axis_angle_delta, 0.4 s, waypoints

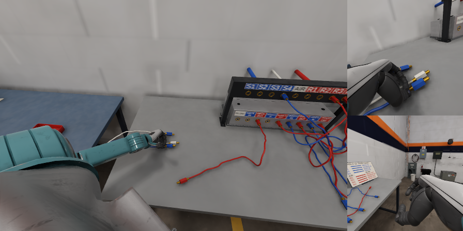R 394 -476 1065, 68 22 -70, 52 -81 25, 17, tips 17 24 106, 17 69 108, 6 43 74. L 425 404 820, 35 -32 -88, -78 -62 -9, 0, tips 18 -42 106, 20 -51 107, 6 -44 68. Base. Head 42 42. Camera 105 55 1450, 55 50 -67, 67 -74 0

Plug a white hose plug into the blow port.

right position: 0.1 0.1 0.0; rotation: 0.75 0.26 -0.60 0.1; gripper: 1.7; thumb: 0.0 0.0 0.0; index: 0.0 0.1 0.0; middle: 0.0 0.0 0.0
left position: 0.1 -0.3 1.2; rotation: 0.27 0.93 0.26 0.2; thumb: 0.2 -1.1 -0.7; index: 0.1 1.0 -0.7; middle: 0.0 0.0 -0.5
base: 0.0 0.0 0.0
head: -0.3 0.0
